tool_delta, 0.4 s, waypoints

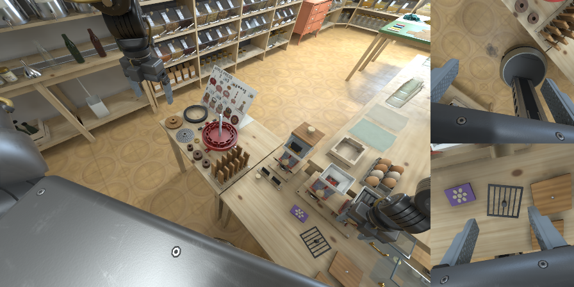R 486 635 104, 0 100 0, 65 0 -76, 66. L -204 323 442, 0 100 0, 95 0 -33, 110. Base. Camera 832, 0 80 60, 100 0 0

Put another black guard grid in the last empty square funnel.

R455495638500500497500 L500500500 B500500500
